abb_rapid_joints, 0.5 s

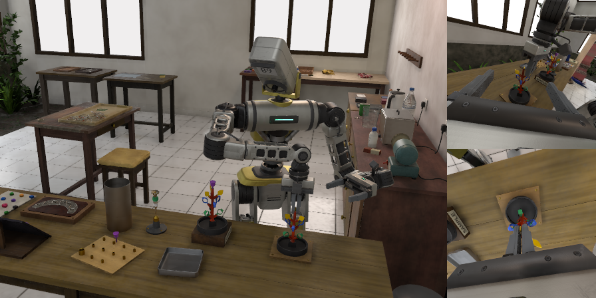R joints 85 19 -94 105 -100 87 108, 386 -19 959, 7 -2 -100, 36 93 0, 5. L joints -4 18 13 116 -80 80 -64, 378 146 1017, 30 -95 -9, -96 -30 0, 110. Torso joints 462. Base. Camera 1675 -481 1649, -93 14 -33, 14 99 2
T_ROB_R: MoveAbsJ [85.2,18.8,-94.1,105.0,-99.7,86.9,108.2], vmax, fine, tool0;
T_ROB_R: g_MoveTo 4.7;
T_ROB_L: MoveAbsJ [-4.1,18.5,12.9,115.9,-79.8,79.5,-64.0], vmax, fine, tool0;
T_ROB_L: g_MoveTo 110.0;
Set_torso [462.0];
Set_base [0.0,0.0,0.0];

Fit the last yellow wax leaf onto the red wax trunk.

T_ROB_R: MoveAbsJ [86.0,17.3,-95.8,109.3,-103.7,88.1,114.7], vmax, fine, tool0;
T_ROB_R: g_MoveTo 6.2;
T_ROB_L: MoveAbsJ [-4.1,18.5,12.9,115.9,-79.7,79.6,-63.9], vmax, fine, tool0;
Set_base [0.1,-0.1,0.0];
